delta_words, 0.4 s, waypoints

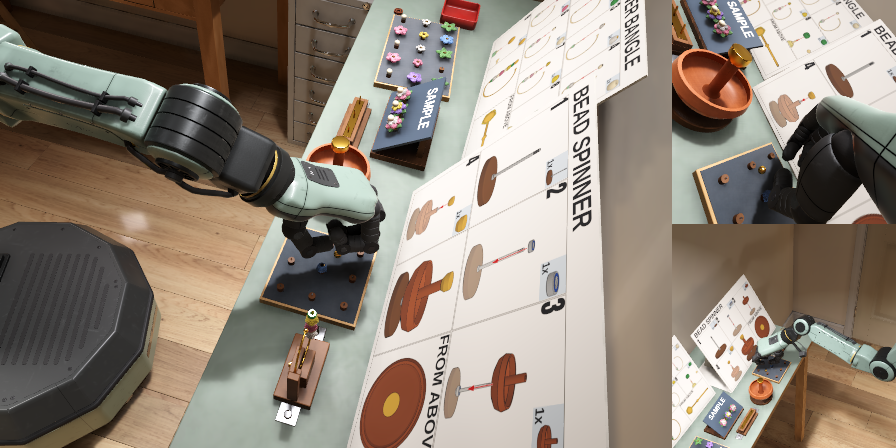R 48 550 375, 17 98 -13, 95 -13 30, 4, tips 22 40 128, 24 73 130, 8 52 89, -13 48 79. Camera 598, 6 80 60, 100 -8 0

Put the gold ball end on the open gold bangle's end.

R right 3 down 37 away 9 tipaway 0t500500500i500500500m500500500r500500499
